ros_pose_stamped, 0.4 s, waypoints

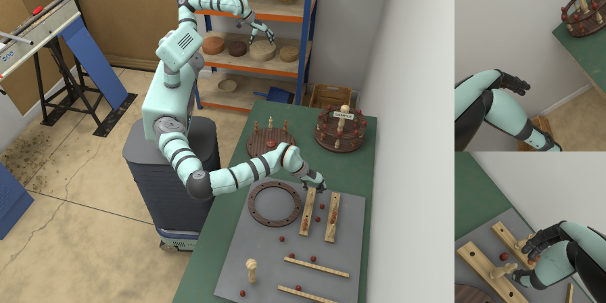R 604 -359 1004, 0 0 -100, 99 -13 0, 26, tips 13 20 104, 20 58 106, 6 59 105. L 401 369 1147, 0 0 -100, -100 0 0, 81, tips 13 10 103, 18 -89 104, 3 -90 105. Base. Camera 452 -1070 2014, -12 65 -75, 99 10 -8
right_pose: {position: {x: 0.6045, y: -0.3587, z: 1.0044}, orientation: {x: 0.752, y: 0.659, z: 0.000, w: 0.001}}
right_gripper: {position: 0.0256}
right_thumb: {thumb_x: 0.0129, thumb_y: 0.0204, thumb_z: 0.1045}
right_index: {index_x: 0.0199, index_y: 0.0584, index_z: 0.1056}
right_middle: {middle_x: 0.0057, middle_y: 0.0587, middle_z: 0.1050}
left_pose: {position: {x: 0.4009, y: 0.3690, z: 1.1473}, orientation: {x: -0.706, y: 0.708, z: 0.000, w: 0.001}}
left_gripper: {position: 0.0806}
left_thumb: {thumb_x: 0.0127, thumb_y: 0.0103, thumb_z: 0.1033}
left_index: {index_x: 0.0178, index_y: -0.0891, index_z: 0.1042}
left_middle: {middle_x: 0.0034, middle_y: -0.0896, middle_z: 0.1052}
base: {forward: 0.0000, left: 0.0000, turn_left: 0.000}

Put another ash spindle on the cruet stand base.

right_pose: {position: {x: 0.6054, y: -0.3568, z: 0.9306}, orientation: {x: 0.752, y: 0.659, z: 0.000, w: 0.000}}
right_gripper: {position: 0.0258}
right_thumb: {thumb_x: 0.0130, thumb_y: 0.0201, thumb_z: 0.1045}
right_middle: {middle_x: 0.0057, middle_y: 0.0579, middle_z: 0.1050}
left_pose: {position: {x: 0.4010, y: 0.3687, z: 1.1473}, orientation: {x: -0.706, y: 0.708, z: -0.001, w: 0.000}}
